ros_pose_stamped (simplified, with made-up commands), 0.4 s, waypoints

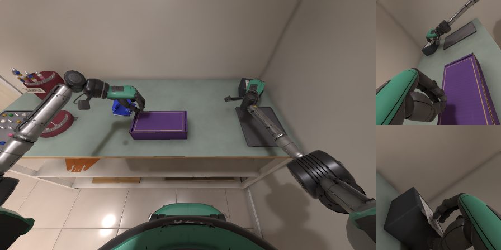R 724 -376 856, 50 -55 -67, 72 -16 67, 32, tips 15 23 125, 24 70 125, 6 71 125, -10 41 66, -21 39 59. L 514 209 912, 8 -25 -97, -34 90 -26, 0, tips 15 -43 124, 24 -51 125, 6 -50 125, -10 -41 60, -22 -40 54. Base. Head 0 46. Camera 127 0 1303, 61 0 -79, 0 -100 0
right_pose: {position: {x: 0.7238, y: -0.3761, z: 0.8557}, orientation: {x: 0.758, y: 0.510, z: 0.060, w: 0.402}}
right_gripper: {position: 0.0321}
right_thumb: {thumb_x: 0.0151, thumb_y: 0.0233, thumb_z: 0.1247}
right_index: {index_x: 0.0235, index_y: 0.0700, index_z: 0.1255}
right_middle: {middle_x: 0.0063, middle_y: 0.0708, middle_z: 0.1249}
right_ring: {ring_x: -0.0096, ring_y: 0.0405, ring_z: 0.0661}
right_little: {little_x: -0.0213, little_y: 0.0387, little_z: 0.0595}
left_pose: {position: {x: 0.5136, y: 0.2093, z: 0.9116}, orientation: {x: -0.177, y: 0.975, z: -0.131, w: 0.017}}
left_gripper: {position: 0.0000}
left_thumb: {thumb_x: 0.0154, thumb_y: -0.0426, thumb_z: 0.1237}
left_index: {index_x: 0.0242, index_y: -0.0513, index_z: 0.1253}
left_middle: {middle_x: 0.0060, middle_y: -0.0501, middle_z: 0.1250}
left_ring: {ring_x: -0.0095, ring_y: -0.0410, ring_z: 0.0601}
left_little: {little_x: -0.0215, little_y: -0.0404, little_z: 0.0544}
base: {forward: 0.0000, left: 0.0000, turn_left: 0.000}
head: {pan: 0.001, tilt: 0.802}

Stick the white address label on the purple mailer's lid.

right_pose: {position: {x: 0.7230, y: -0.3762, z: 0.8561}, orientation: {x: 0.758, y: 0.510, z: 0.060, w: 0.402}}
right_gripper: {position: 0.0216}
right_thumb: {thumb_x: 0.0152, thumb_y: 0.0297, thumb_z: 0.1247}
right_index: {index_x: 0.0235, index_y: 0.0647, index_z: 0.1255}
right_middle: {middle_x: 0.0063, middle_y: 0.0661, middle_z: 0.1255}
right_ring: {ring_x: -0.0096, ring_y: 0.0407, ring_z: 0.0661}
right_little: {little_x: -0.0211, little_y: 0.0386, little_z: 0.0595}
left_thumb: {thumb_x: 0.0156, thumb_y: -0.0454, thumb_z: 0.1230}
left_index: {index_x: 0.0238, index_y: -0.0502, index_z: 0.1249}
left_middle: {middle_x: 0.0058, middle_y: -0.0491, middle_z: 0.1242}
left_ring: {ring_x: -0.0096, ring_y: -0.0410, ring_z: 0.0601}
left_little: {little_x: -0.0212, little_y: -0.0404, little_z: 0.0545}
base: {forward: 0.0000, left: -0.0002, turn_left: 0.000}
head: {pan: 0.001, tilt: 0.801}
